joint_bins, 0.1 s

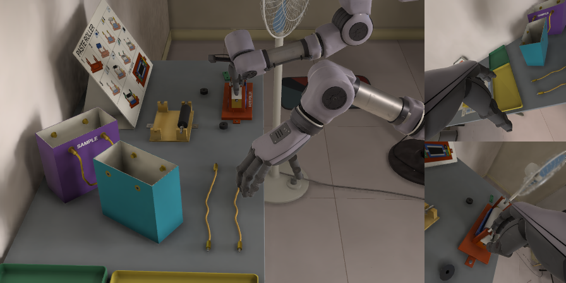R joints -8 -1 89 -37 -91 108, 312 -371 99, 0 0 -100, -27 -96 0, 28, tips 15 25 125, 22 68 126, 5 68 126, -11 40 66, -27 38 59. L joints -12 18 131 12 -81 12, 400 321 287, 0 0 -100, -100 0 0, 96, tips 15 12 123, 26 -105 124, 5 -106 125, -16 -106 122, -40 -102 103. Torso joints 663. Base. Camera 672 1234 1041, -14 -81 -57, -98 19 -3

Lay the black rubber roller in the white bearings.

128 128 136 127 122 122 107 128 125 128 128 131 128 128 131 128 128 128 128 128 128 128 128 128 128 128 128 128 255 128 128 128 128 128 128 128 128 128 128 128 128 128 128 128 128 128 128 128
